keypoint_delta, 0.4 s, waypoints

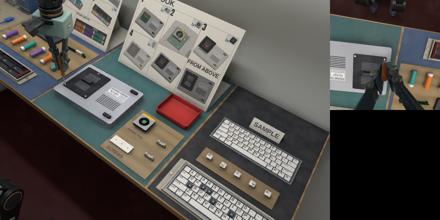R -284 623 759, -1 100 -1, -98 -1 21, 11. Base. Camera 739, 7 73 68, 100 -9 0

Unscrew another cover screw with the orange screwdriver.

R501506502494501499504500496 B500500500
